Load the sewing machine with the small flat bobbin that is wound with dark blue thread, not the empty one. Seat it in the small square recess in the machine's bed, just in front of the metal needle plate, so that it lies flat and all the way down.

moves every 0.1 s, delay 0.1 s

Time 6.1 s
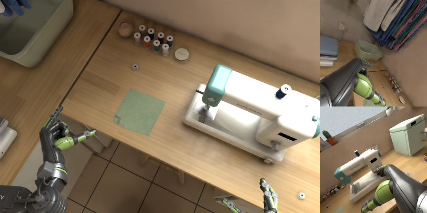C569 R556682257465545582592500540096t515488623i521606624m504606625r487607622l472604602e597703166 L444666302552540576583499444072t515512623i515395624m506456574r490460567l479461560e367658251

Le499484486
L501499499e500482485
Le501480484
Le502480483
L499500499500501501500t500494502i500512502e501483483
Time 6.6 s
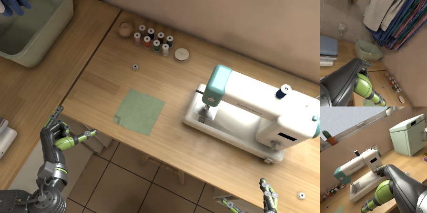C569 R556682257465546582592500540096t515488623i521606624m504606625r487607622l472604602e597703166 L444666302552540576583499444072t515512623i515395624m506456574r490460567l479461560e367649243

L494505501t500488501i500517498e494498489
L488511503499502502500i500516497
L481518506498504504500t500489499i500513487
L476523507497505505500t500491495i501512485
L474526508497505505500t500489489i501510488
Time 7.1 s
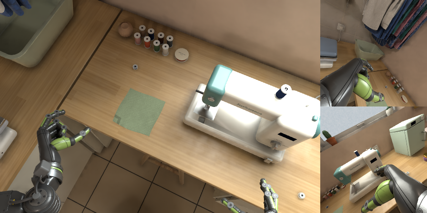C569 R556682257465545582592500540096t515488623i521606624m504606625r487607622l472604602e597703166 L440671303553543573580501441049t515500624i515415620m506456574r490460567l479461560e361652238

L474526509497505506500t501488484
L476527510497505506500t500489486i500502498
L480526511497505505500t500494497i501503499r500500499e501599512
L484526512497505505500t500493502i502511496m500500498r500500498l500499498e512592509
L485528515497506506500t500498498i500502500m500500501r500500499l500500499e513569497
